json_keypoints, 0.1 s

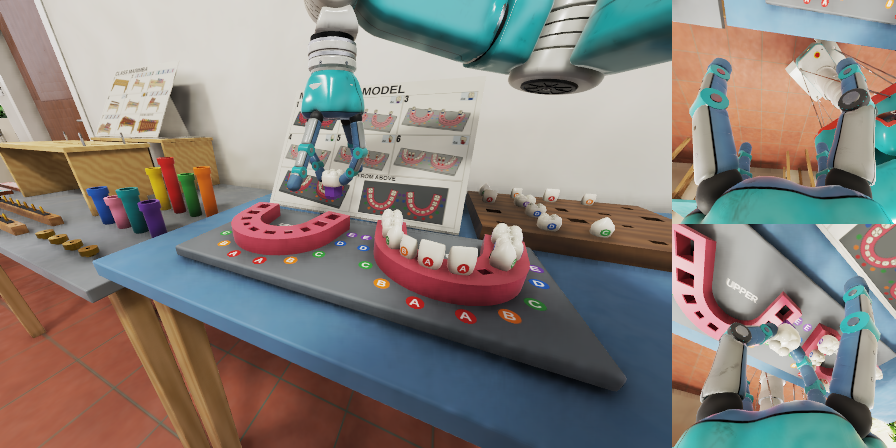R 454 -200 912, 0 0 -100, -88 -47 0, 23, tips 0 -19 123, 79 0 121, 0 18 123, -83 0 119. L 391 91 1091, 0 0 -100, 0 -100 0, 126, tips 0 73 123, 73 0 123, 0 -73 123, -73 0 123. Base. Head -29 23. Camera 159 -44 975, 81 -44 -39, -48 -88 0
{"right": {"points": [454.2, -199.8, 1031.6, 472.8, -189.5, 911.6, 434.7, -210.0, 911.7], "thumb": [0.0, -18.8, 123.3], "index": [79.0, 0.0, 120.6], "middle": [0.0, 17.9, 122.9], "ring": [-83.2, 0.0, 118.7]}, "left": {"points": [391.4, 90.5, 1210.7, 391.2, 17.5, 1090.7, 391.2, 163.6, 1090.8], "thumb": [0.0, 72.7, 123.1], "index": [72.8, 0.0, 123.1], "middle": [0.0, -72.8, 123.1], "ring": [-72.8, 0.0, 123.1]}, "base": [0.0, 0.0, 0.000], "head": [-0.498, 0.401]}

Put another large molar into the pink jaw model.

{"right": {"points": [455.3, -200.9, 1027.9, 467.6, -193.5, 908.0, 442.5, -207.2, 907.9], "thumb": [0.0, -6.9, 117.7], "index": [78.7, 0.0, 120.8], "middle": [0.0, 2.5, 115.4], "ring": [-84.6, 0.0, 118.0]}, "left": {"points": [391.2, 90.5, 1210.7, 391.2, 17.5, 1090.7, 391.2, 163.6, 1090.8]}, "base": [0.1, 0.0, 0.000]}
